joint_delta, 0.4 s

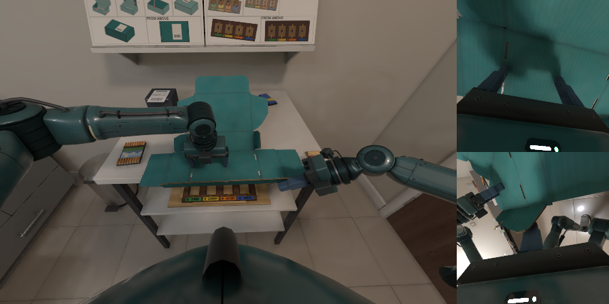R joints 49 74 -67 119 120 -44 26, 376 -162 34, 9 81 -58, -7 -58 -81, 0. L joints 88 24 -97 99 74 -79 78, 481 53 17, 23 0 -97, 2 -100 0, 96. Torso joints 300. Base. Head -1 44. Camera 110 -2 431, 72 -2 -70, -2 -100 0

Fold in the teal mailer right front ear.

R536415540355541324416500 L491501494497497508493501 B500500500
